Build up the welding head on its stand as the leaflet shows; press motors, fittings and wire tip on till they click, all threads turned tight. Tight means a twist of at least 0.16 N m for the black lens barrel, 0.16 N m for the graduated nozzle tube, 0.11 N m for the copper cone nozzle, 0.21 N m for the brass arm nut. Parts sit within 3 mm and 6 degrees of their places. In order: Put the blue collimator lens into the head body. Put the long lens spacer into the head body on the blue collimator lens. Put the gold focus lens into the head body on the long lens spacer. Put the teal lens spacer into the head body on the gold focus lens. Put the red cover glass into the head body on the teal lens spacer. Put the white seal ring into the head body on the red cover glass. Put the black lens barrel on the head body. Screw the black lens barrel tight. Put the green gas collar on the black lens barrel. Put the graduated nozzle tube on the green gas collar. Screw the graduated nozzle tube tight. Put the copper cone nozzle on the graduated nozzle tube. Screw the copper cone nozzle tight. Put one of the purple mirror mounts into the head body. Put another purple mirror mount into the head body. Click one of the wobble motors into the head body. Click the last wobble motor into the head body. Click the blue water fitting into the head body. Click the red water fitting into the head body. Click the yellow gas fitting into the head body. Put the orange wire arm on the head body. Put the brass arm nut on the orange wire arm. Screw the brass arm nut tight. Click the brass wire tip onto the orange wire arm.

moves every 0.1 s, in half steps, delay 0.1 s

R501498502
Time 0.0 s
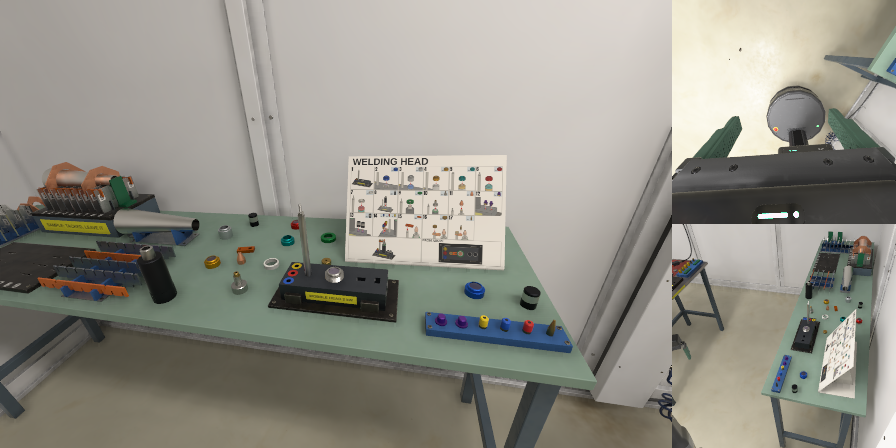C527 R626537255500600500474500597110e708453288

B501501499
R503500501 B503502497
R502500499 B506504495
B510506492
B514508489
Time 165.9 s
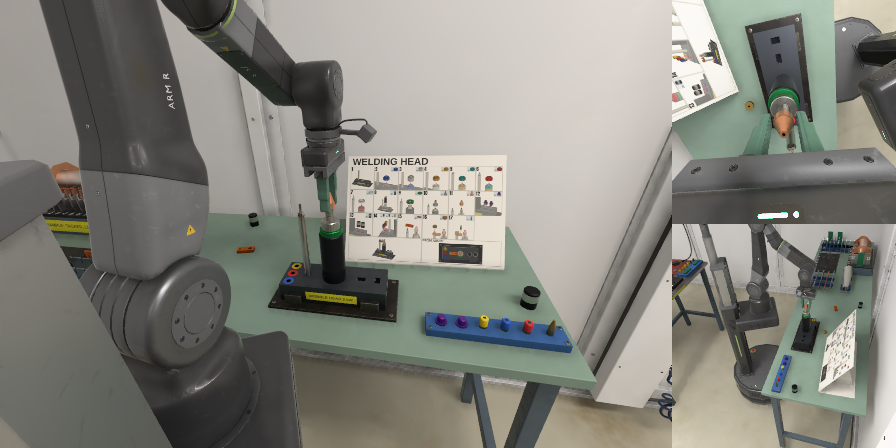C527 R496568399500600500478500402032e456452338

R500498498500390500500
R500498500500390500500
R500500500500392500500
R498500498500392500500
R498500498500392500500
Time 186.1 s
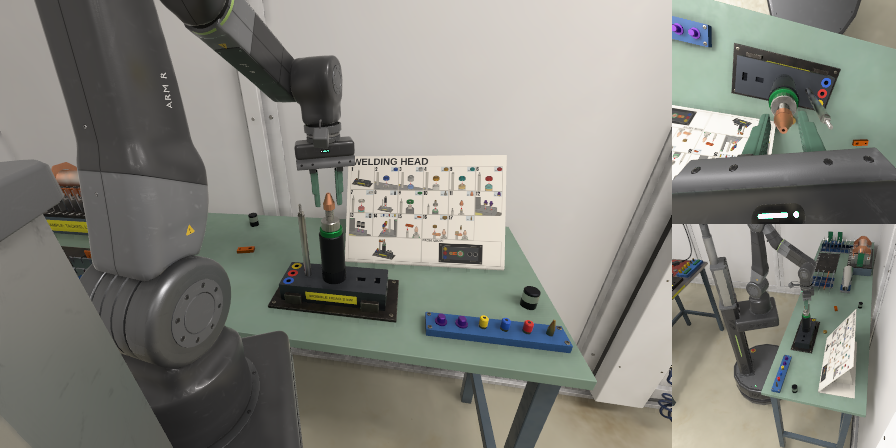C527 R496565399500600500400500491034e456452336

R507448497500480500500
R517454493498462500500
R522470490496448499500
R526490487496440499500
R528502487495436497500
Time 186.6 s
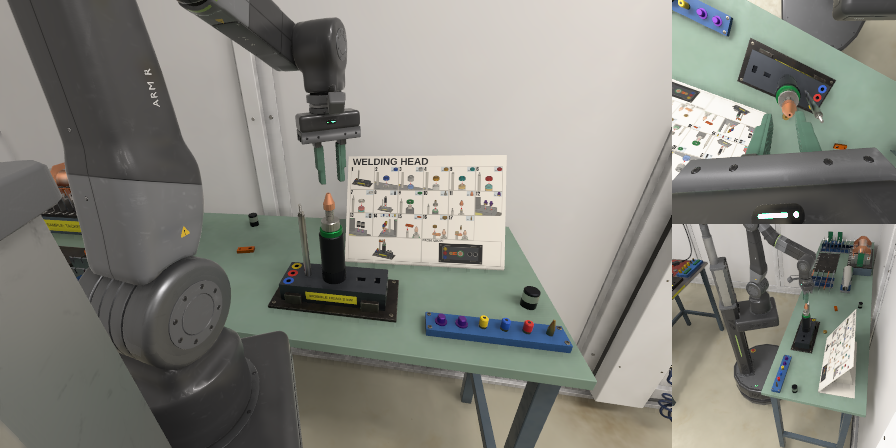C527 R500553397501600499406500466028e454451330

R528506487495436497500
R528508487495436497500
R528512487497436494500
R530518486497436493500
R530522486496438491500
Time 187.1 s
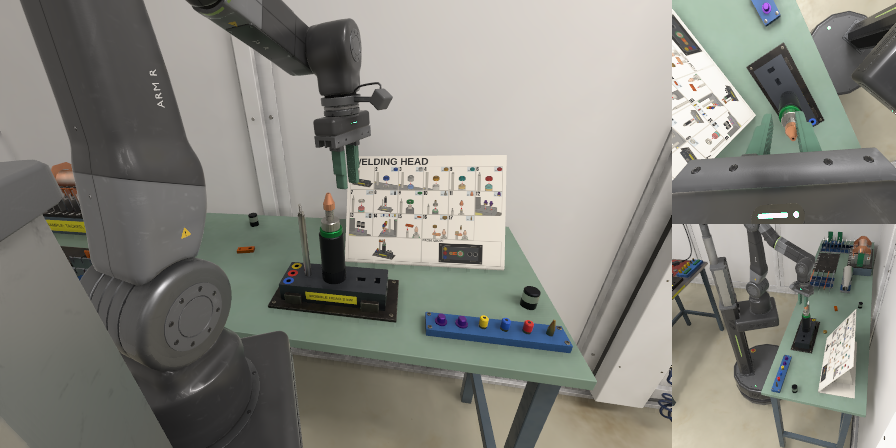C527 R508555393505600497443500418028e456451331

R530528488496438489500
R529532490497436486500
R529532490499436486500
R527532491502438487500
R526532489502438489500
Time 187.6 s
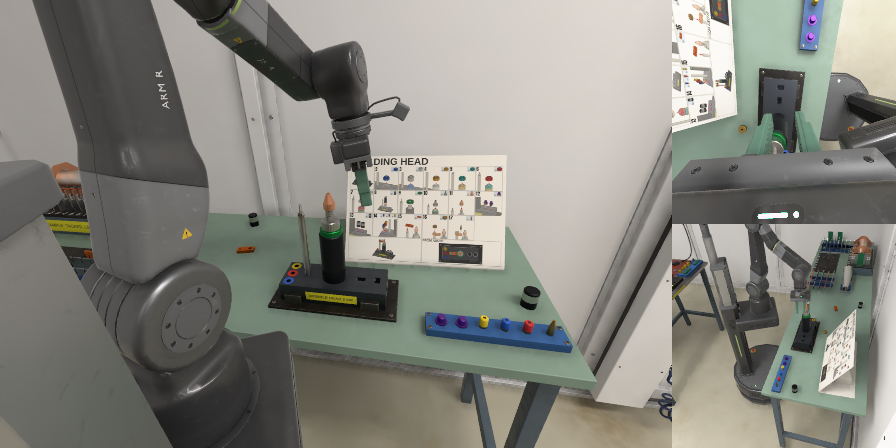C527 R516563390517599500501500400028e457451333

R528532488500436492500
R528532488501436496500
R526532487504436497500
R526532487504436497500
R526532487501436496500
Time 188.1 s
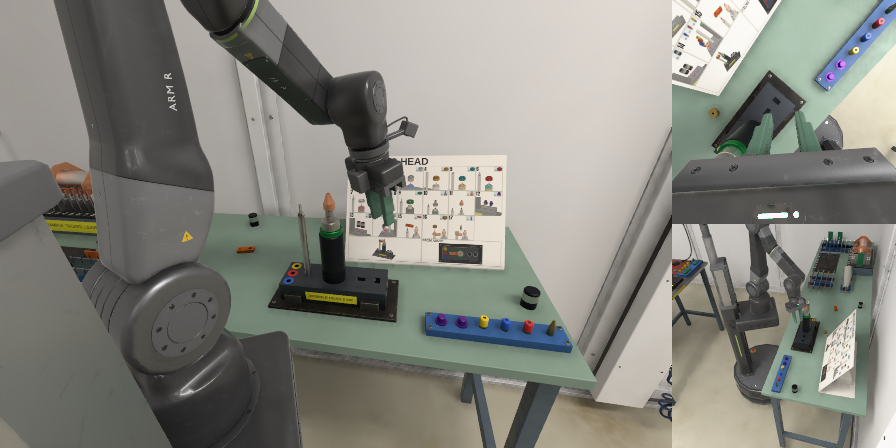C527 R524572387518597514558501419028e462452335

R526532487501436496500
R526534485502434498500
R525534483502434500500
R523532483502436500500
R523532483502436498500
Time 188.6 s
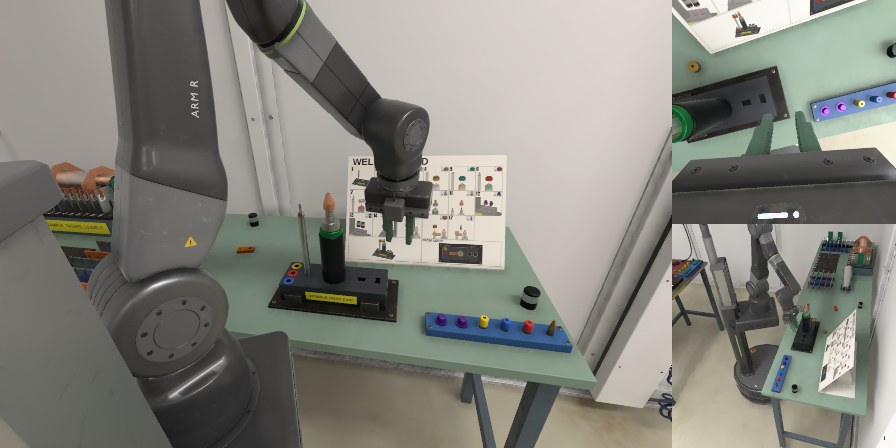C527 R532582383508597525595501468028e473455340

R523532483500434498500
R523534483500434500500
R523534481502436500500
R523534479502436500500
R523534479500434500500
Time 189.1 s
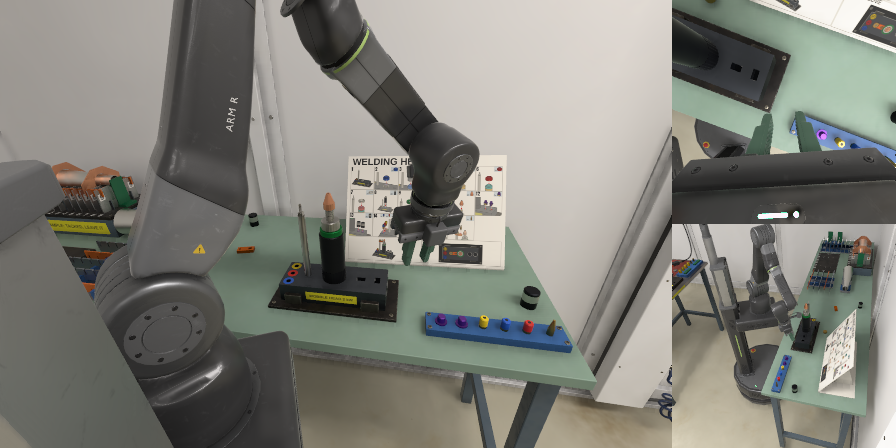C527 R539591378492596526596500528028e489461345

R525536481500434500500
R525536481502436500500
R526536479502436500500
R526538479500436500500
R525540479500438500500
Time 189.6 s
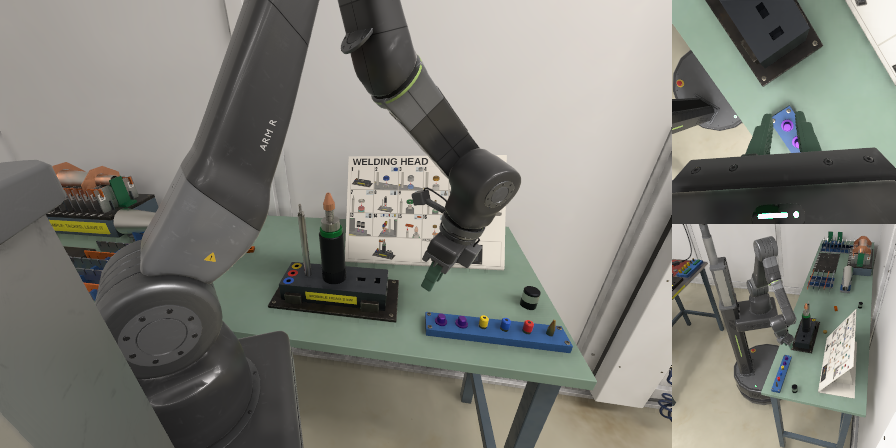C527 R546602372477596518561500579028e505470349

R523540481500444502500
R514532487500464500500
R505524493500482500500
R500512498
hold
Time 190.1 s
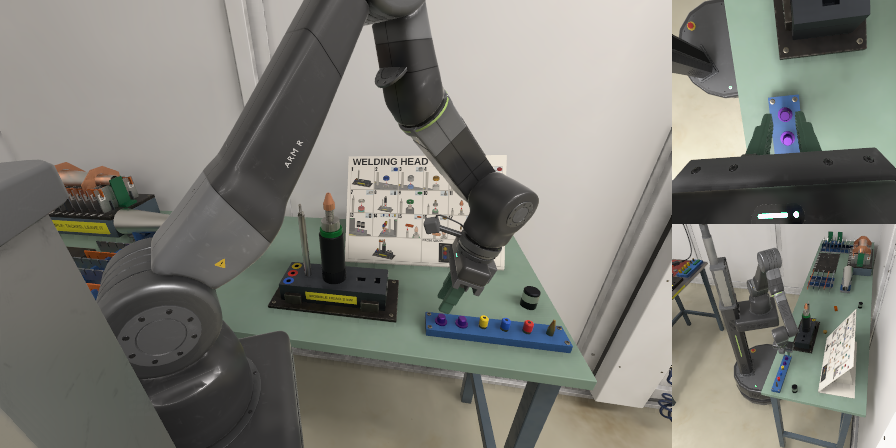C527 R551611368471595507523500597028e515479354

hold
hold
R498510500
R498522500
R498532500
R496536501
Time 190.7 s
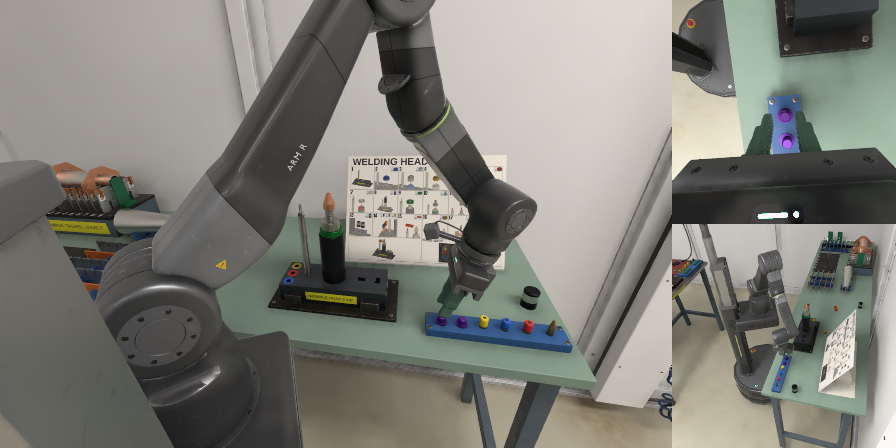C527 R551614368471595507523500597028e516481355

R498528500
R498516498
R498506498
R498502500
hold
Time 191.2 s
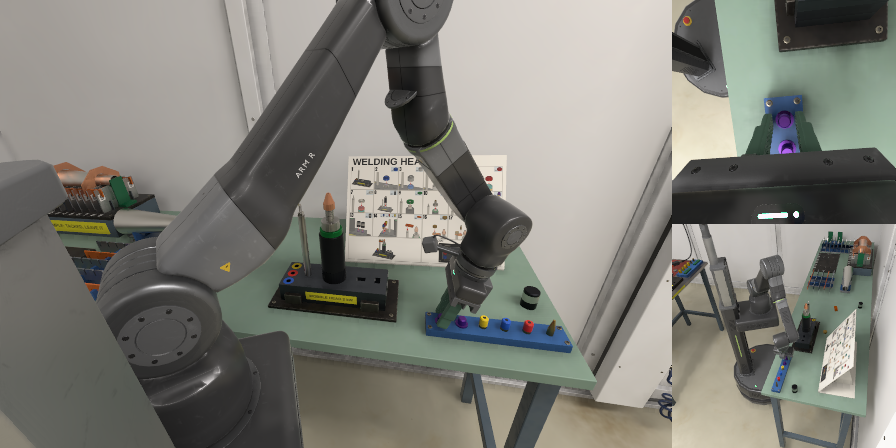C527 R551621368471595507523500597028e520485357

R498498500500500498472
R498498498
hold
hold
hold
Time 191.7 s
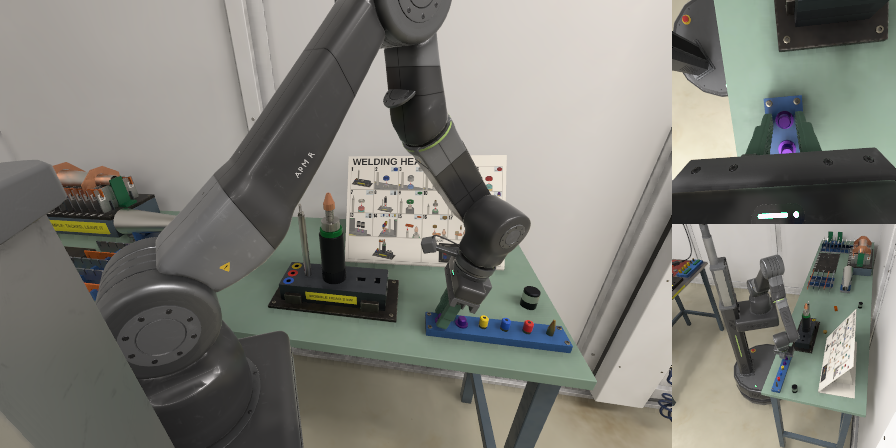C527 R551621368471596506523500597028e520485357

hold
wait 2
R498486500
R498470500
R494456503
R485446509
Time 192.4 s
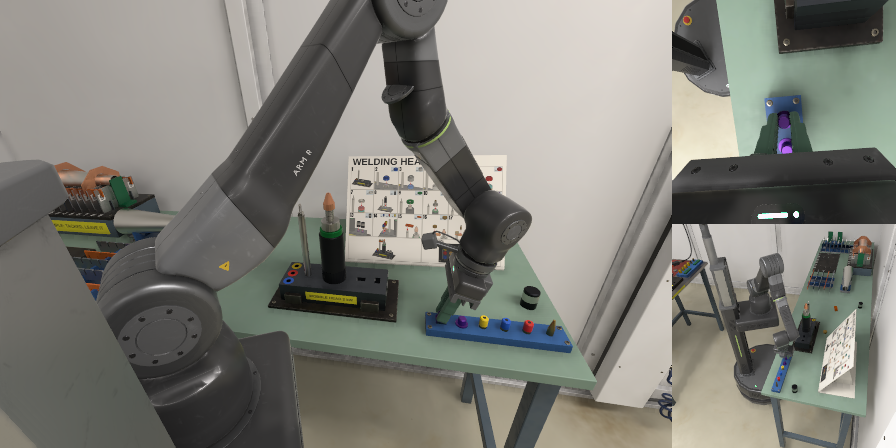C527 R551618368472596506523500597015e518483356

R463440521
R442440536
R427450546
R422464550
R418474552
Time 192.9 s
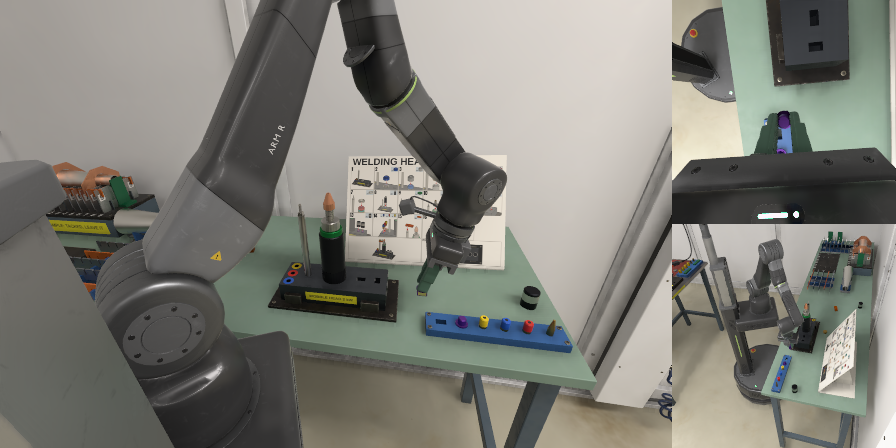C527 R539603376472596506523500597015e503472356

R416480553
R418492550
R422506550
R436522539
R456534527
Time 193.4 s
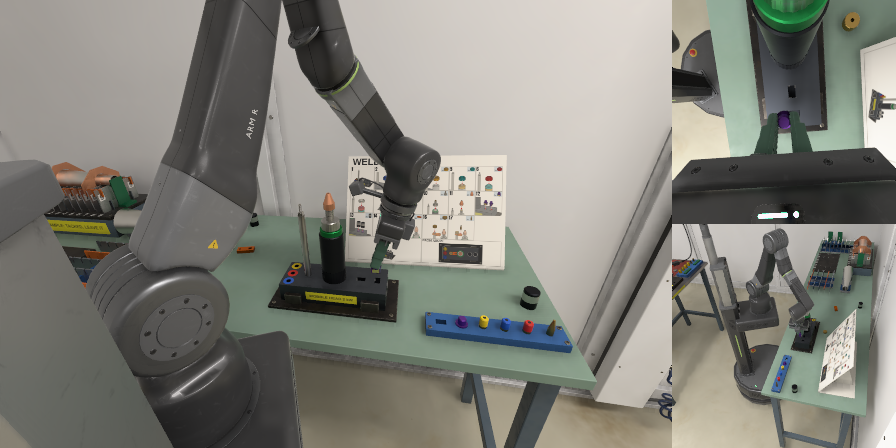C527 R516600392472596506523500597015e488467363

R476532513
R491522504
R498510498
hold
hold
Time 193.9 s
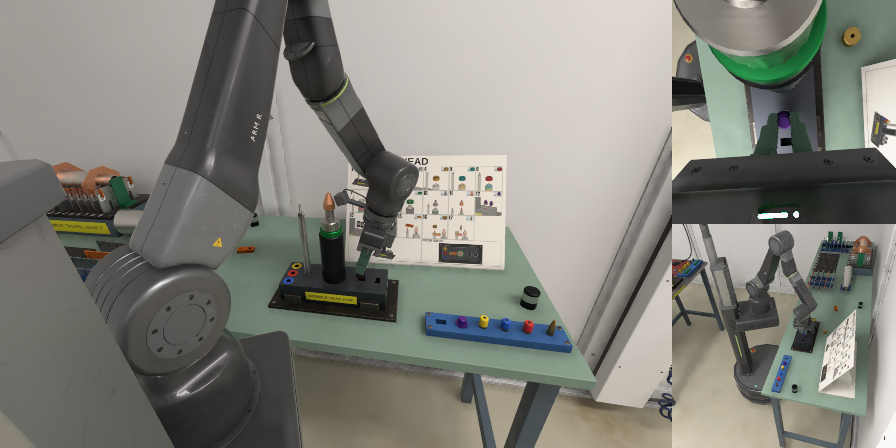C527 R512607395471596506523500597015e489470367

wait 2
R500504500
R500510500
R498514500
R498516500
R500516500
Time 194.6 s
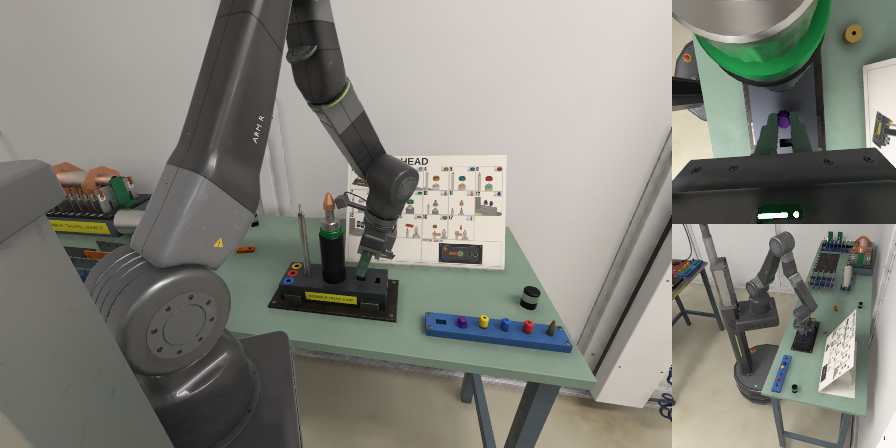C527 R512609395471596506523500597015e490471368

R500514500
R498508500
hold
hold
R498500500502502500510
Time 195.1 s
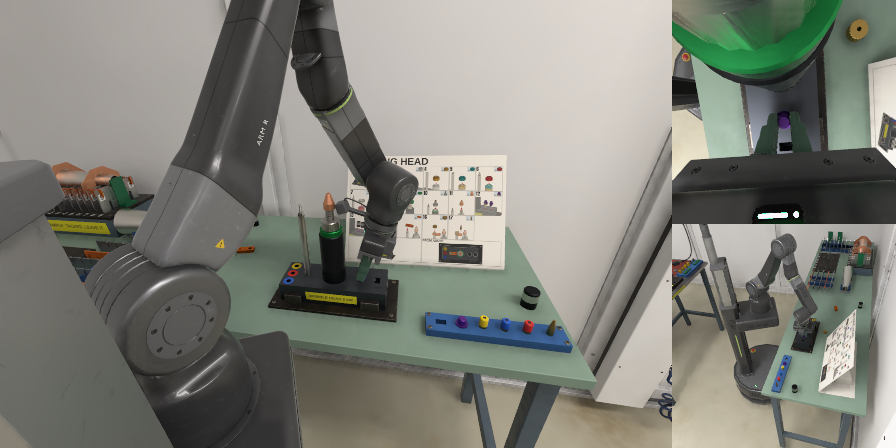C527 R512612395471596506523501597015e491473370

hold
hold
hold
R500500498
hold
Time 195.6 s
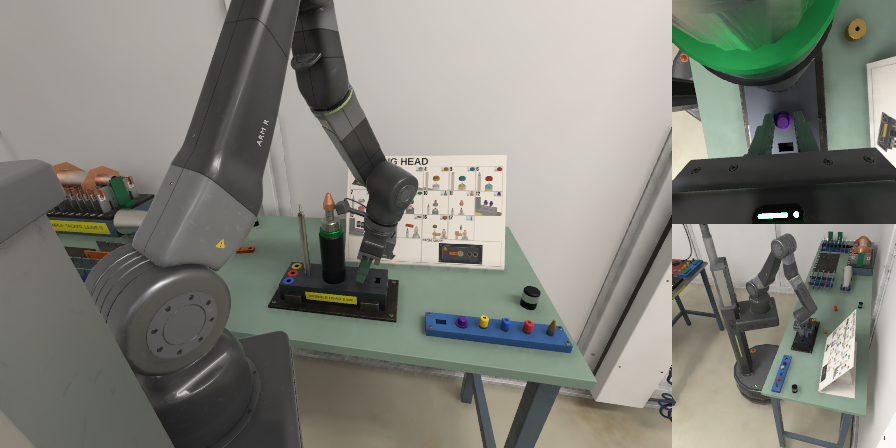C527 R512612396472596507523500597025e491473370

R498490498
R498476498
R507458493500508500504
R524442485500522498500
R544446475499538496500
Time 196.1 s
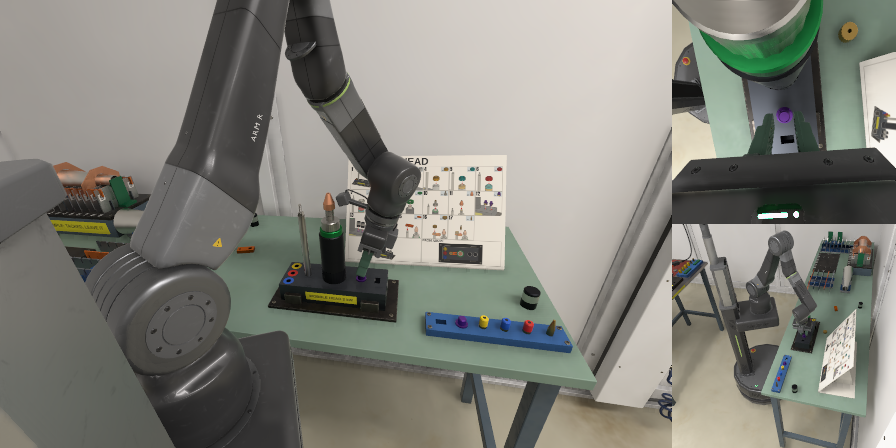C527 R513605394472596508528500596025e489470367

R559462466497554494500
R568480463495564495500
R570492460497566494500
R570500460497564494500
R570502460495564495500
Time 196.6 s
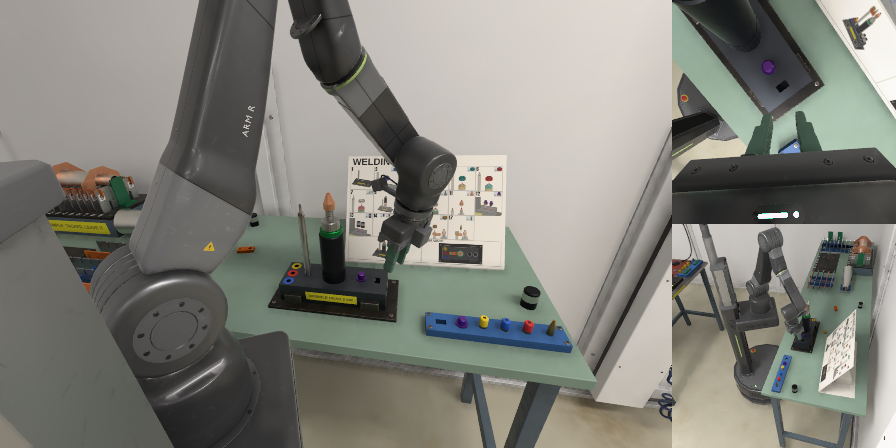C527 R531598385484597518574500567029e490464354

R572504460493564497500
R571506458495564497500
R569514458495566497500
R569522456494566499500
R564534461494558499500
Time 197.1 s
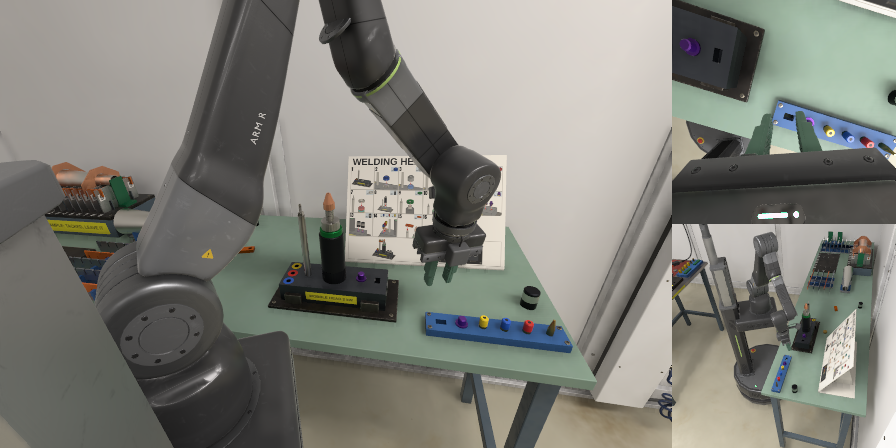C527 R551601373498598519599500510029e498466349

R551544468496548499500
R532542478498534498500
R514532489498516498500
R504520497
hold
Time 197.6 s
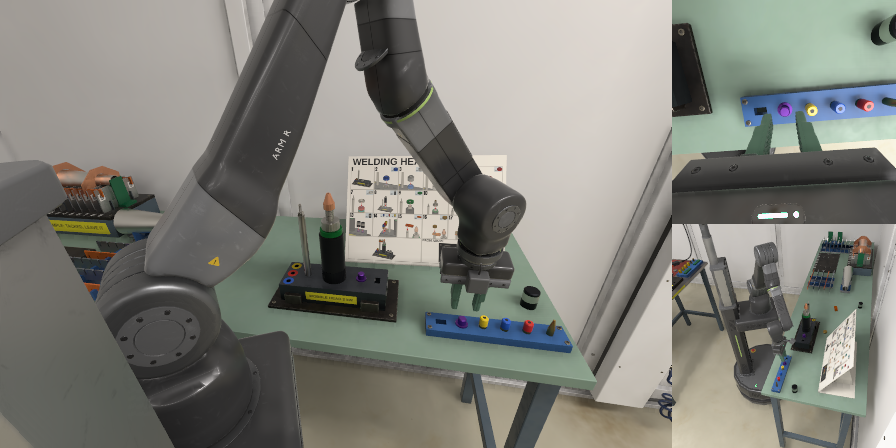C527 R561611366503599516597500478029e509474350

hold
hold
R498512500
R498526500
R498534500
R498536500
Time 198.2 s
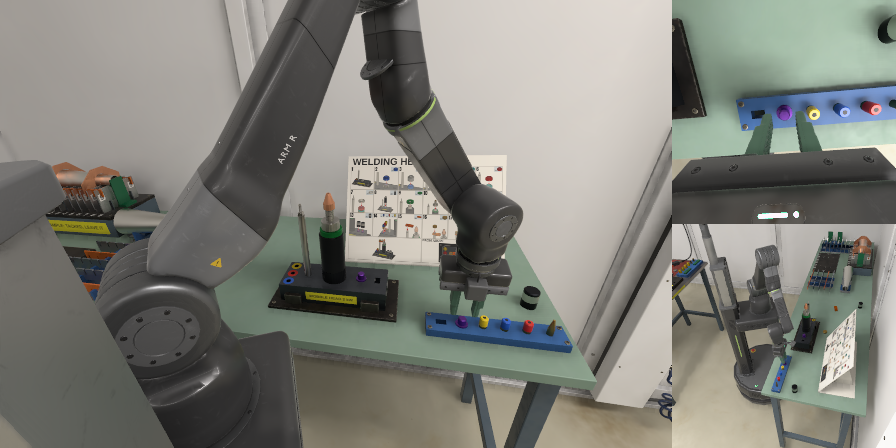C527 R561615366504599515598500478029e512476351

R498528500
R500516500
R500506498
R498502498
hold
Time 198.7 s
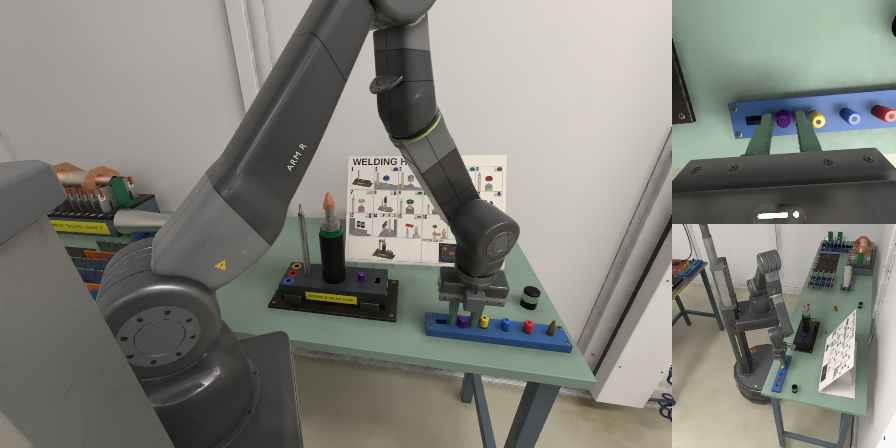C527 R561621366504599515598500478029e516480353

R498498500500500500472
hold
hold
hold
hold
hold
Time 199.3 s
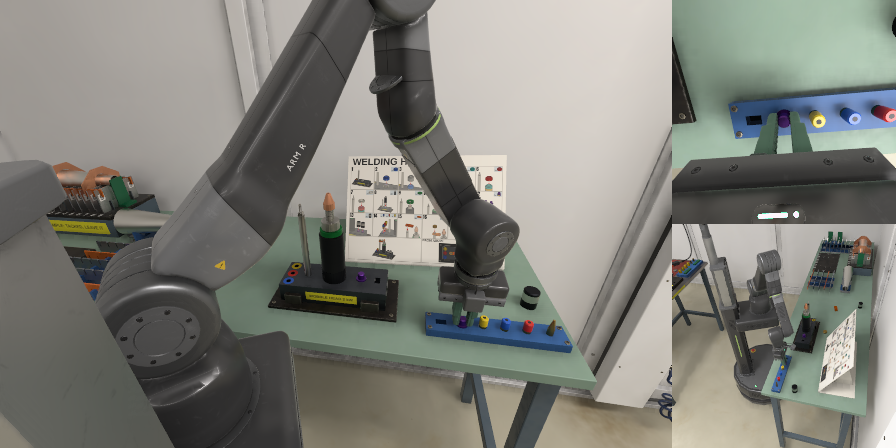C527 R561621366504599515598500478015e516480353

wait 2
R498484500
R496466501
R489448506500490500500
R478440512500476500500
R460446526500458500500
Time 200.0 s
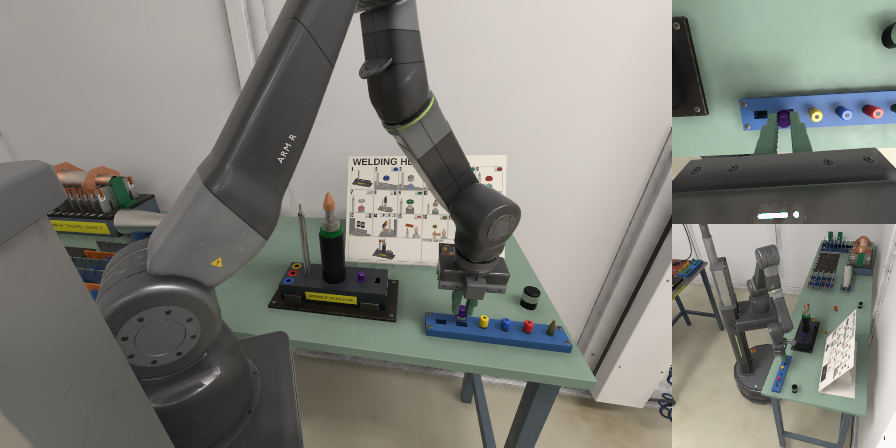C527 R560613367503599516599500483015e512476351

R444456537500442500500
R438466540500434500500
R438472538500434500500
R440476538500434502500
R440476538500434502500
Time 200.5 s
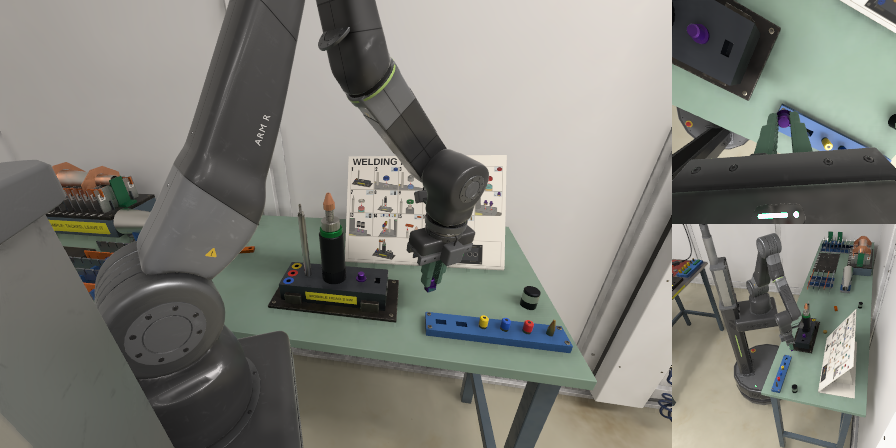C527 R545602377494599514592500539015e499468353

R440480538500434500500
R438484536500434500500
R440492536500434502500
R441502534500436502500
R449522530500444500500
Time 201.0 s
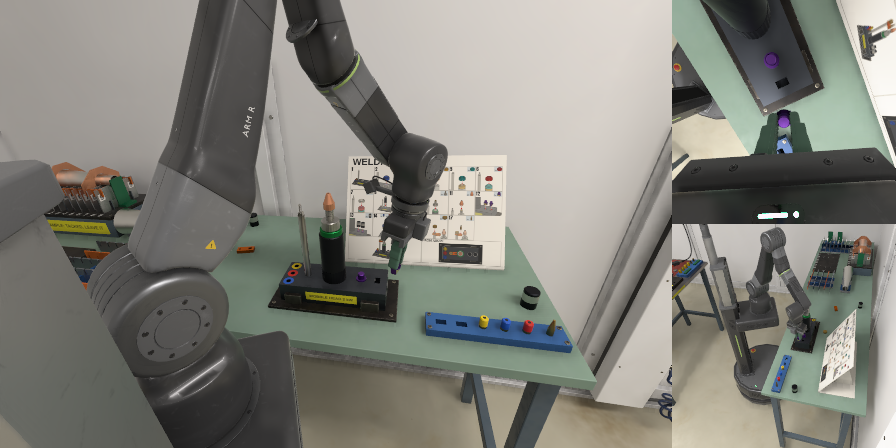C527 R529599388486599508550500587015e489465357

R458536524502454500500
R474536515502472500500
R491526504500490500500
R498514498500498500500
hold
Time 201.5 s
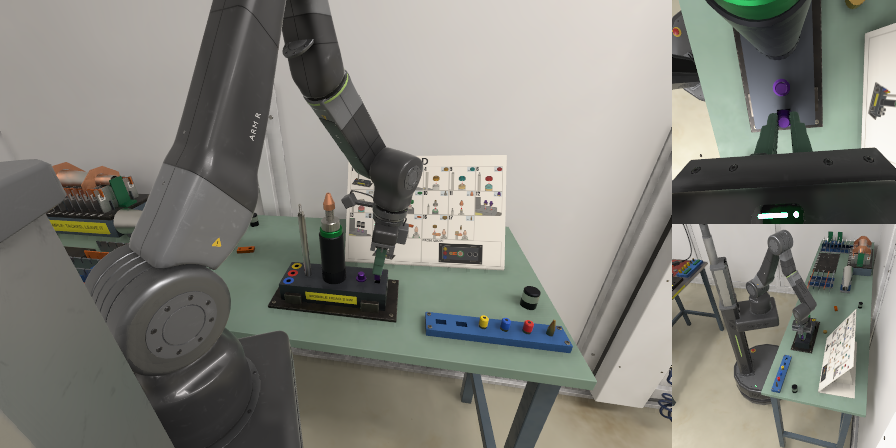C527 R521607393485599503523500597015e489469366

hold
hold
hold
R498504498
R498510500
R498514500
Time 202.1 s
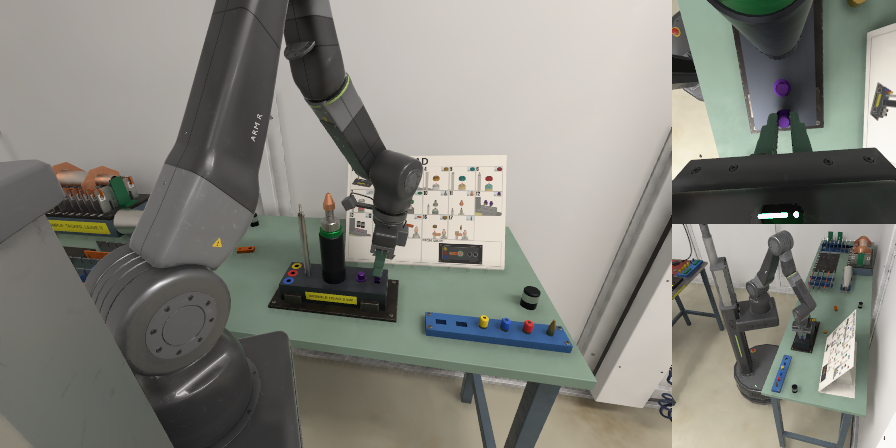C527 R521608393485599503523500597015e489470366

R500516498
R500516498
R498514498
hold
hold
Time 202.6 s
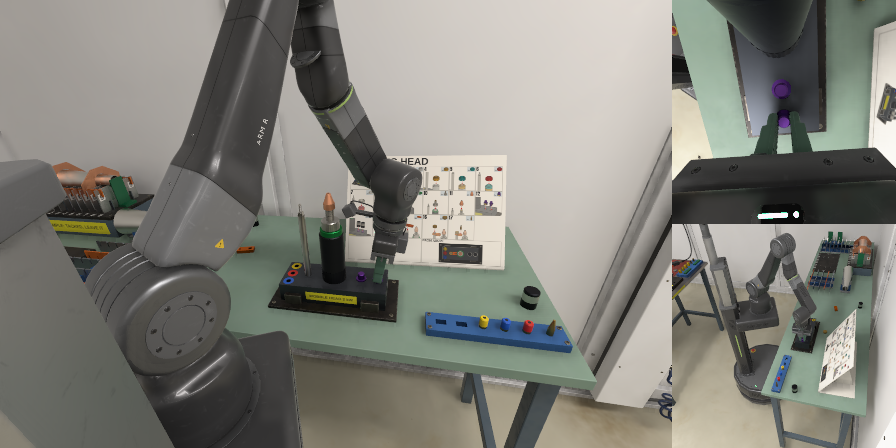C527 R521612393485599503523500597015e491472369

hold
R498500500500500500510
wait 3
R500500498
hold
R498490498
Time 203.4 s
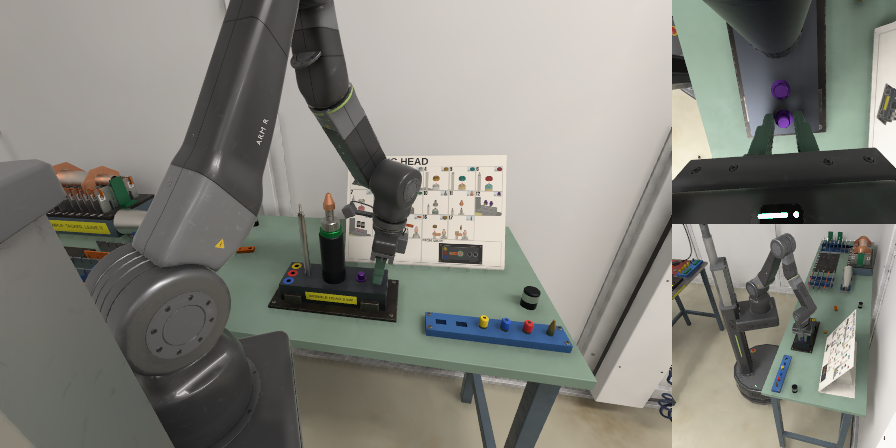C527 R521612393485599503523500597025e491472369

R498476498
R510460498500500500522
R529448494
R556452493
R584464490500500502500
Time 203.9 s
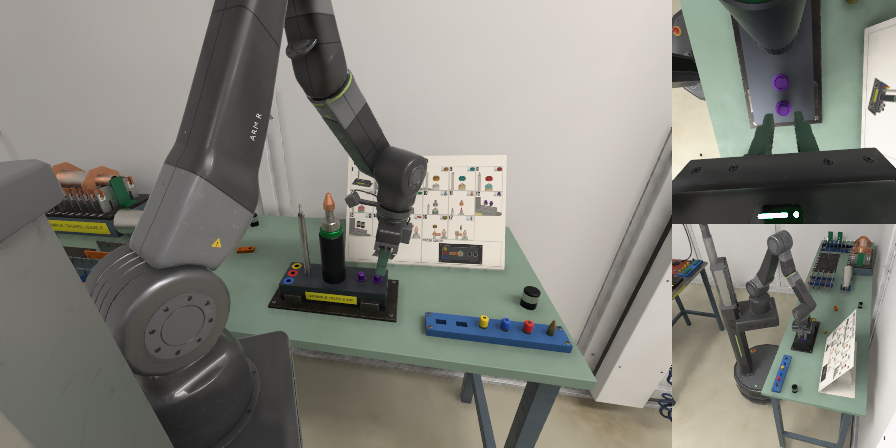C527 R524604393485599503523500597025e489469364

R602476489501500504500
R605482486
R603486486501500504500
R604490488501500506500
R606498488501500508500
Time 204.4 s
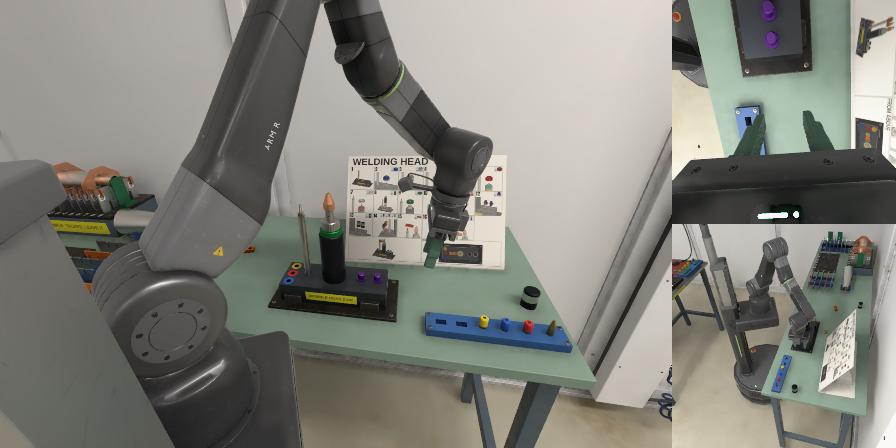C527 R551597389481598504523500597047e502473360

R603504486501500508500
R603508486503500506500
R604512488503500504500
R604516488500500502500
R604520488500500502500
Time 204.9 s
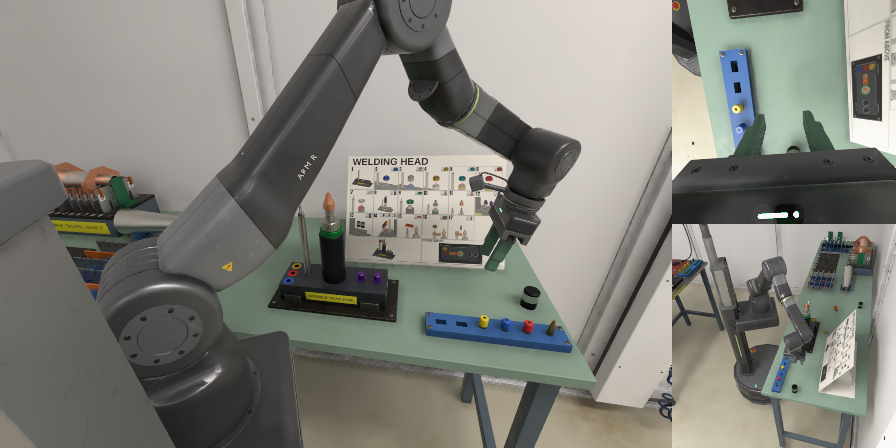C527 R581599385475597506522500597047e522489359

R593526488
R573536490
R548536493500500500500
R522530496
R504518499
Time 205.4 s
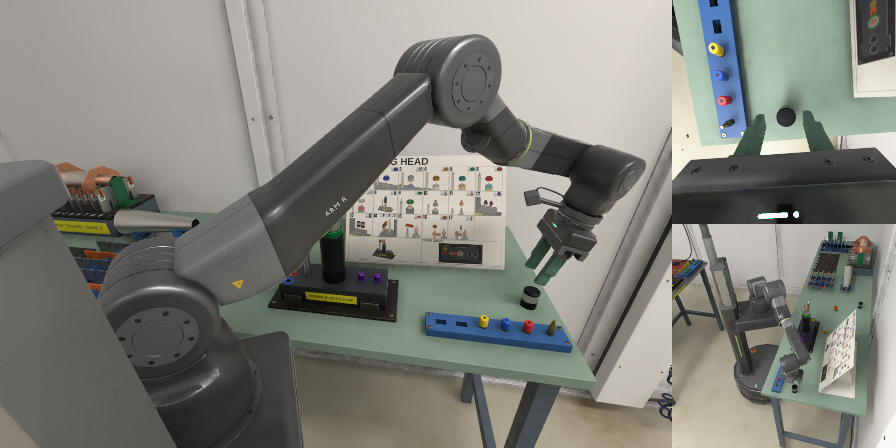C527 R604607382473596506522500597047e538510359

R498506500
R498502500
R498500500
hold
R496506501
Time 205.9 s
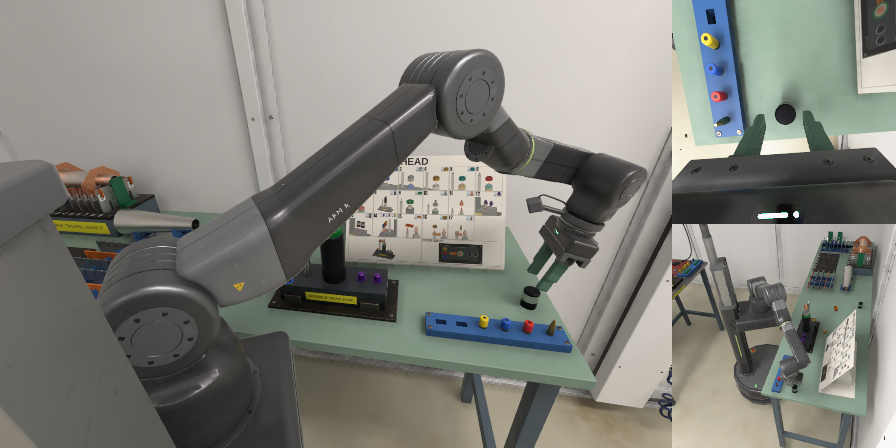C527 R605610382473596506522500597047e539512359

R496522503
R496538503
R496546501
R496542501
R498530500
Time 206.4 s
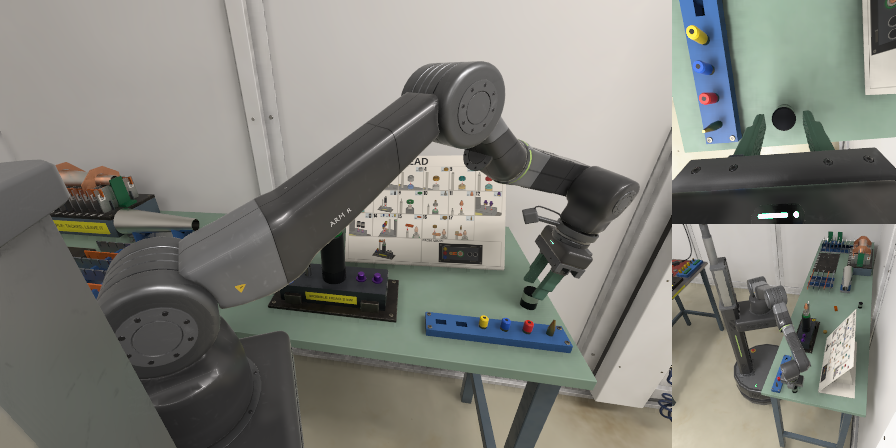C527 R604617382473596506522500597047e540516360

R498514498
R498504498
hold
R498498500500500500474
hold
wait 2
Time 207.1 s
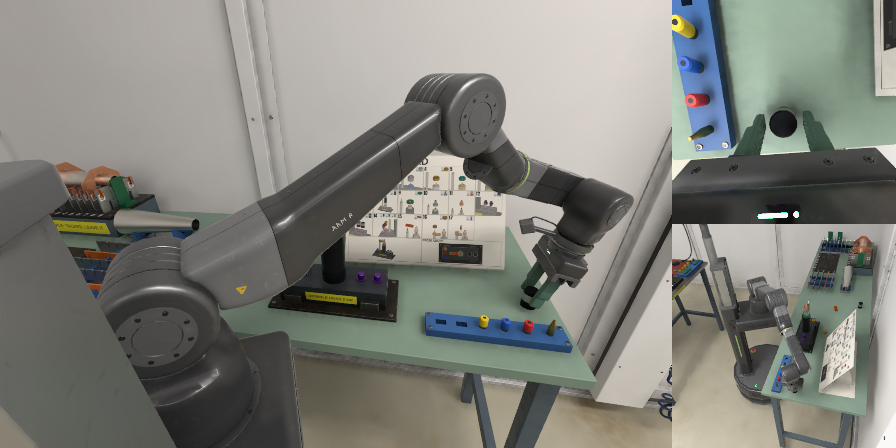C527 R604622382473596506522500597047e541518360

hold
hold
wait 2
R498484498
R494468499
R470452504
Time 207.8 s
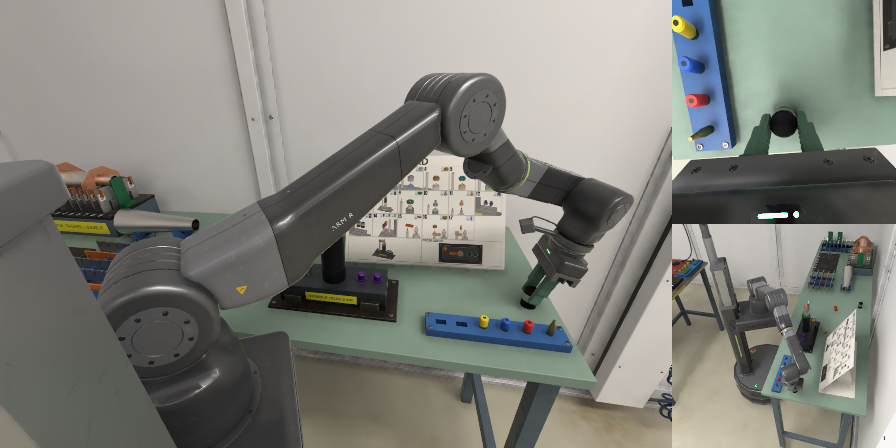C527 R604621382473596506522500597031e541518360

R444444507
R420446509
R406456510
R401464513500500500500
R398468511
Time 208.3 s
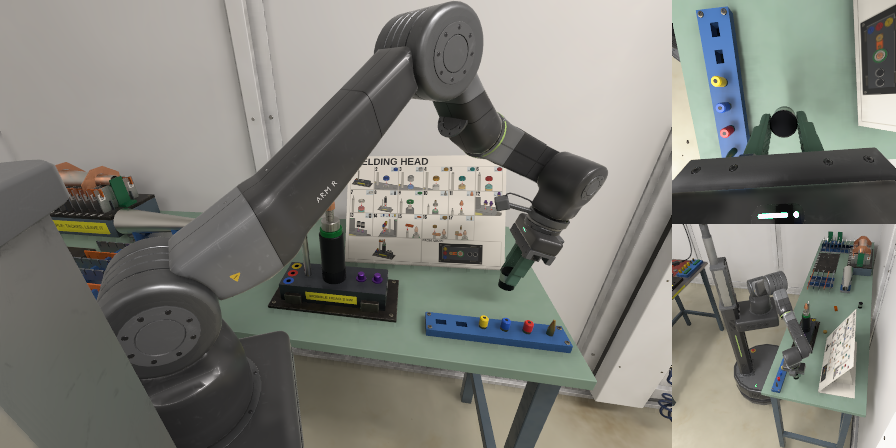C527 R588608385473596506522500597031e529498361

R398470511
R398470511
R398468511
R398468511
R398472511
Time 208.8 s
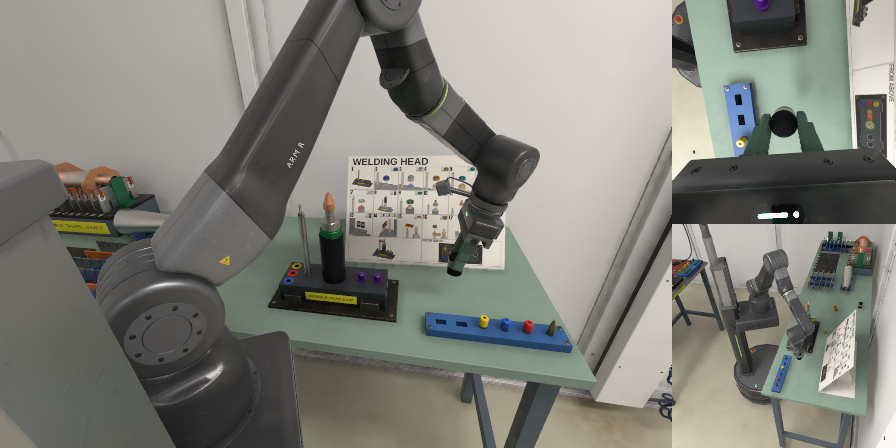C527 R560600389474596506523500597031e511480361

R396474512
R396480512
R396488510
R396498510
R400508509
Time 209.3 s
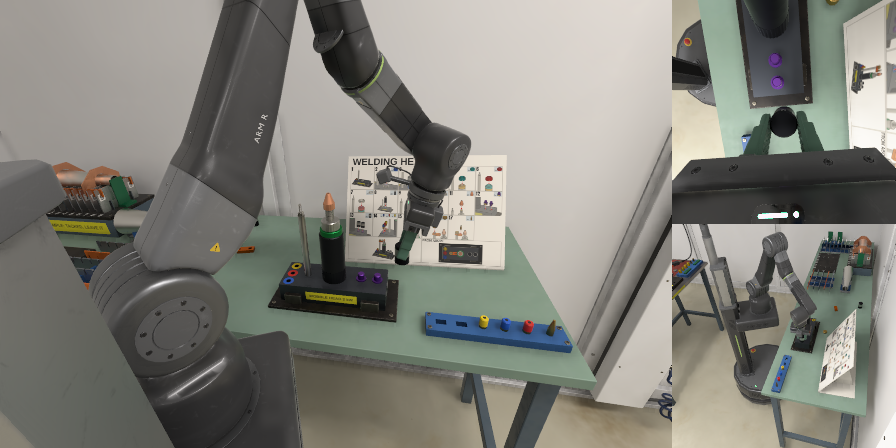C527 R531594393474596506523500597031e493468360

R416520508
R438530506
R466530502
R488522500
R498510498
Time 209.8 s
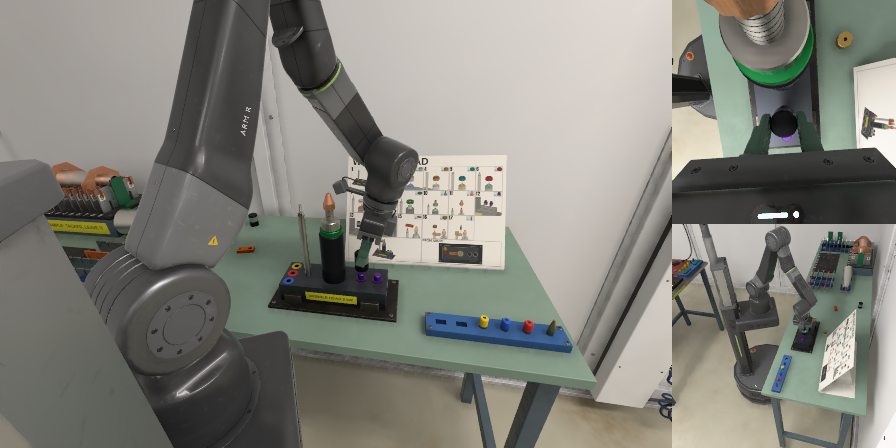C527 R512601395473596506523500597031e485466363

hold
R498498498
hold
hold
R500504498
R500508498
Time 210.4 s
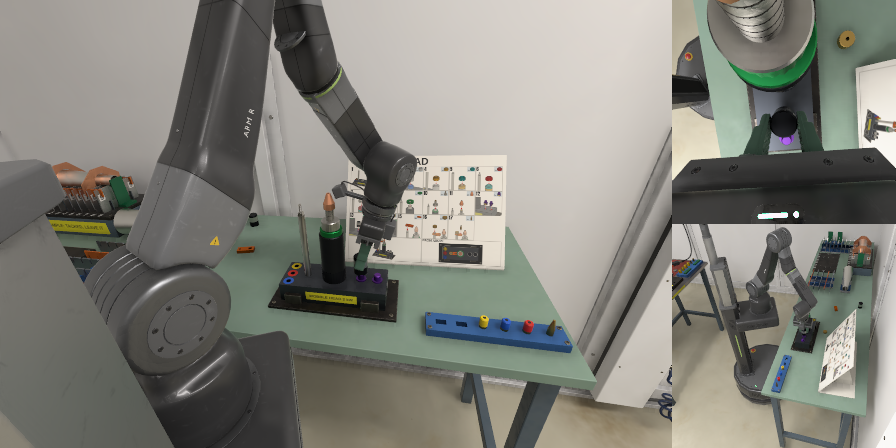C527 R512602395473596506523500597031e486467364

R498510498
R498510498
R498512498
R500512498
R500512498
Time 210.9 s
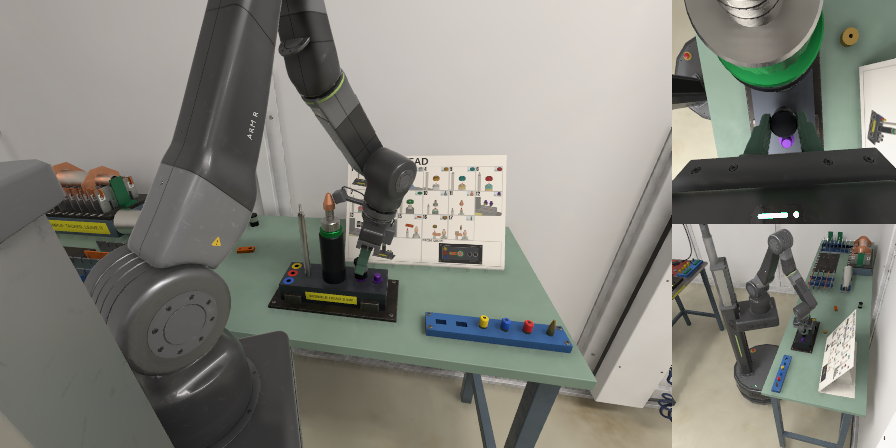C527 R512606395473596506523500597031e487469366

R498510498
hold
hold
R498508498
R498512498
R496516499
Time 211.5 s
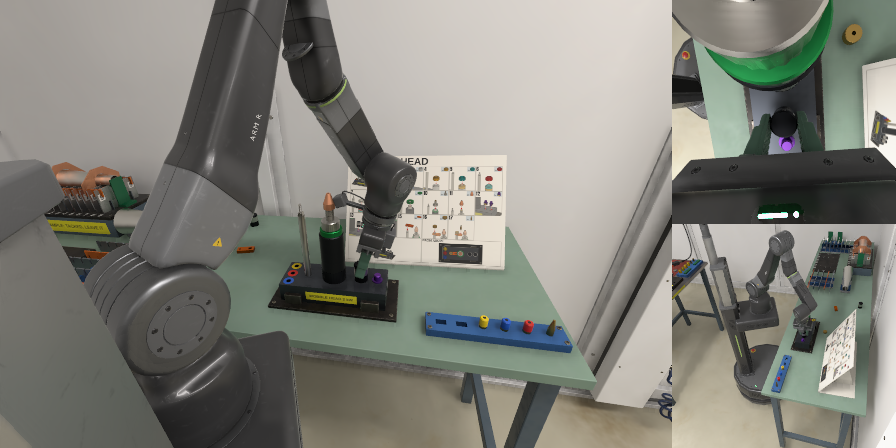C527 R512608395473596506522500597031e489470368

R496520499
hold
hold
R498512498
R498506498
R498500498
